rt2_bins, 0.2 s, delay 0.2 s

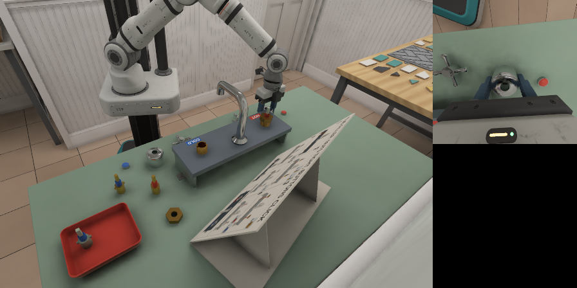R 336 560 844, 0 0 -100, -42 91 0, 56. Camera 1096 201 1414, -72 15 -68, 16 99 5

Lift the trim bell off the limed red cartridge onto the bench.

0 128 128 128 128 128 128 84
